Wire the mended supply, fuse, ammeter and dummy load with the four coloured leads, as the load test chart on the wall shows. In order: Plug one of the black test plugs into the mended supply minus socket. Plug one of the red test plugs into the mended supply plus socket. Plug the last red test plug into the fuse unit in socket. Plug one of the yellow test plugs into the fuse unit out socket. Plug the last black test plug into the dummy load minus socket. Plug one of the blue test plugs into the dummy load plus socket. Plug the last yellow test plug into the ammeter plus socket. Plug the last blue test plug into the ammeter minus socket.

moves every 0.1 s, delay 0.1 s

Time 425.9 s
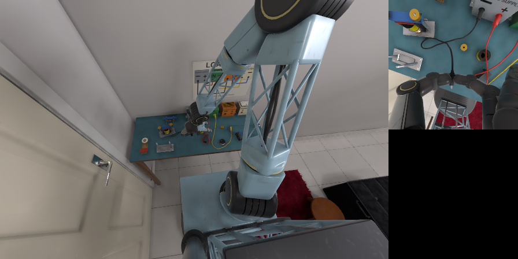C556 R499682376482596522590507544004t500483658i530623658m500511660r470626656e549512330

R505484519508487503500e518493485
R507485516508488503500e527496490
R507487514507489503500e529498492
R506488512508489503500e531500493
R507487513508490503500e532500492
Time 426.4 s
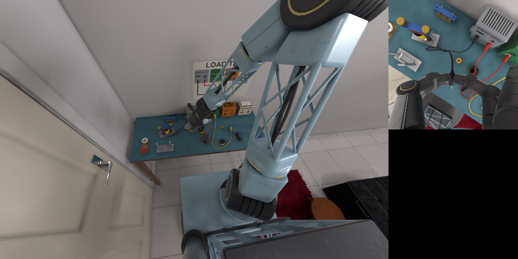C556 R501675384473592529579504562004t500483658i530623658m500511660r470626656e561511327

R507487512507490503500e532501492
R507487513507490502500
R509487510507489502500
R513485507507487501500
R518484504508486501500
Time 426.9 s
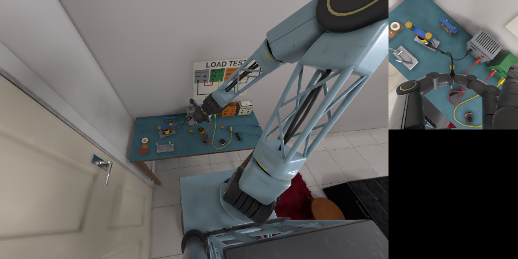C556 R505668390465587534565497576004t500483658i530623658m500511660r470626656e576512322

R518483504508485500500
R521480505508483500500
R527475505508478498500e505488462
R530472504508476495500e486482457
R530470504508476490500e469479456
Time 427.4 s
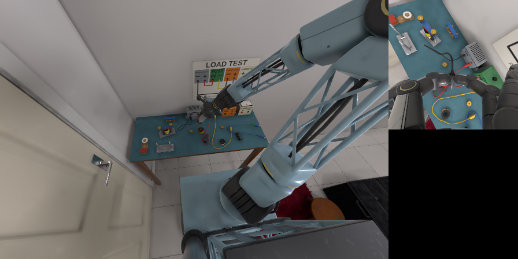C556 R516656392457584532536483592004t500483658i530623658m500511660r470626656e582508308

R529471503508477486500e461480459
R530471503508476482500e456482460
R532470504508475479500e449484462
R531479506506473479500e465491478
R529495509503473482500
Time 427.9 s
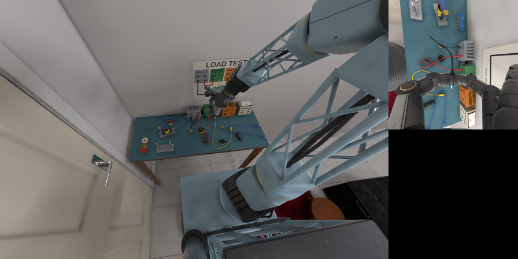C556 R532642394471591528486467593004t500483658i530623658m500511660r470626656e565500291

R528511512500473486500
R527522513499473492500e535512532
R523528512499474497500e538517539
R523533513499473501500e539521542
R526537515500471503500e539525544
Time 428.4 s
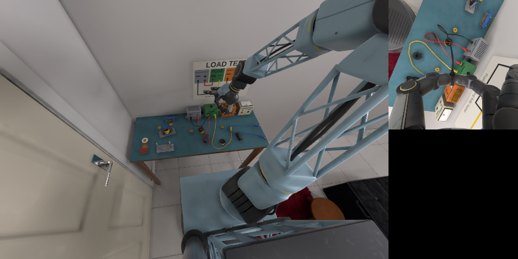C556 R544652400472595515441471576004t500483658i530623658m500511660r470626656e582508308

R528539515501469504500e538529543
R529540515503468505500e536531541
R529539515505469506500e534532537
R528538514507470507500e532533534
R528538514509471507500e529534531
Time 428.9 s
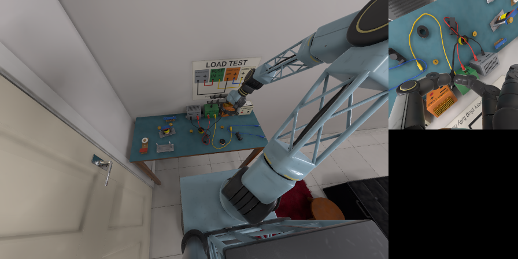C556 R557671407458591501414461533004t500483658i530623658m500511660r470626656e601525329

R527539514510472508500e527535530
R525539514510474508500e525536529
R520537514507480508500e527538525
R513533512504487507500e525538521
R507530511501493504500
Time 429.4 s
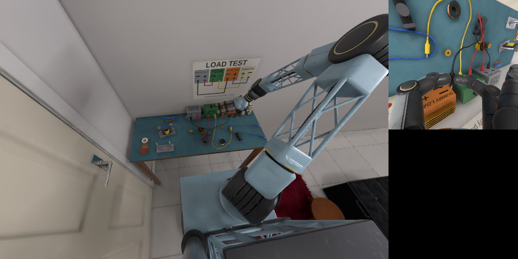C556 R568690414447584493416446492004t500483658i530623658m500511660r470626656e616545344

R503529510501497501500
R500528509
R500527508
R500523507
R500517506
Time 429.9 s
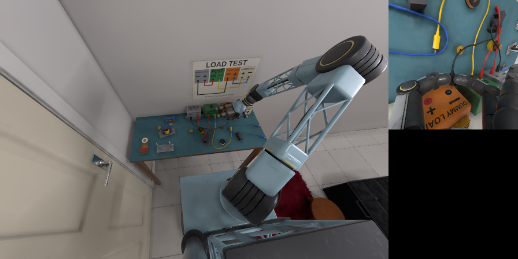C556 R568703418446584492417445490004t500483658i530623658m500511660r470626656e619557352

R501509503
hold
hold
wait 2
R501500499500499500500
hold
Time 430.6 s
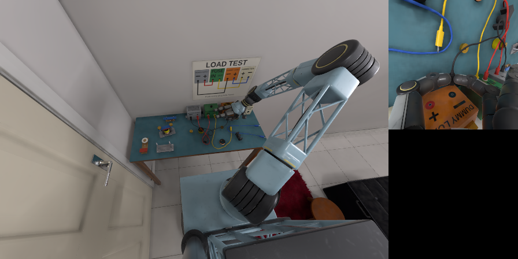C556 R568705419446584492417446490004t500483658i530623658m500511660r470626656e619559353

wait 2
R501501500
R500500502
R499500504
R499499505499500501500
R499500505
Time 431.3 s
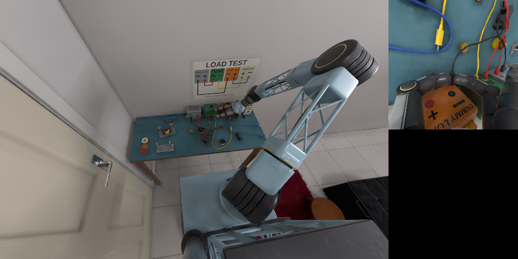C556 R567705420446584492417446489004t500483658i530623658m500511660r470626656e619559354

R500500505
R500500504
R500500504
R500501504
R501501503
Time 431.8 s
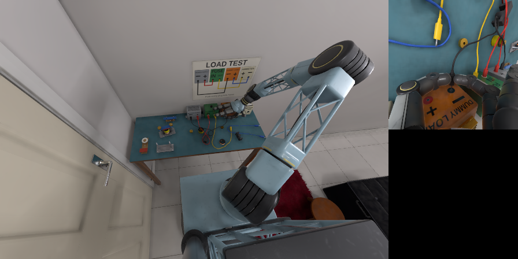C556 R567705423446584491417445489004t500483658i530623658m500511660r470626656e618560355

R501500503
R501500504
hold
R501501500
hold
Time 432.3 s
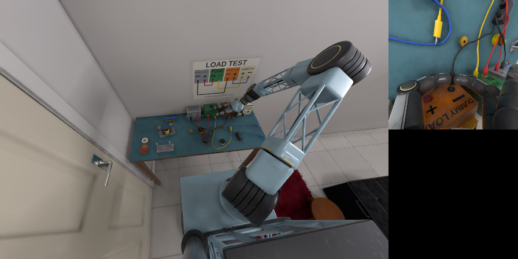C556 R567705424446584491417445490004t500483658i530623658m500511660r470626656e618561356

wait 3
R501500499
hold
R501500500
R501501502
R501501502
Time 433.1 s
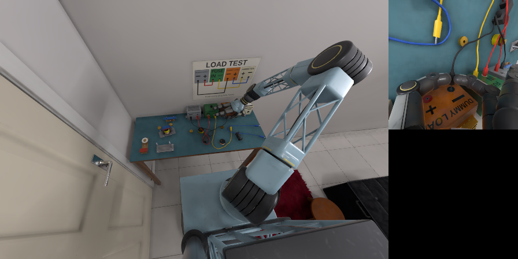C556 R567705423446584491417445489004t500483658i530623658m500511660r470626656e618560356

R501501503
hold
hold
R501500500
R502500498
R502501498
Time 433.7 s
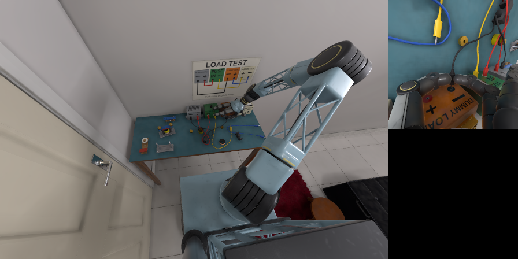C556 R567705423446584491417445489004t500483658i530623658m500511660r470626656e618560355

hold
R502501500
hold
hold
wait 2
R500501501
